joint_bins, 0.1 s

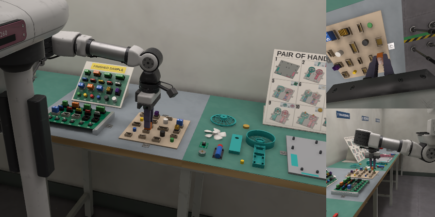R joints -20 103 91 111 79 85 3, 620 -268 867, 0 1 -100, -100 4 0, 15. Torso joints 561. Camera -449 -550 1427, 89 19 -41, 23 -97 5

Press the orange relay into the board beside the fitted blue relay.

114 128 125 134 126 128 136 0 128
